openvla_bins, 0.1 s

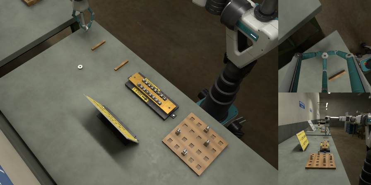R -300 -366 1456, 0 52 85, 93 31 -18, 20, tips 0 -15 199, 14 9 199, -15 9 199. Base. Camera 1090, 0 -52 -85

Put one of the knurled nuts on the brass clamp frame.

135 131 114 128 120 115 8 128 128 128 128 128 128 128 128 128 128 128 128
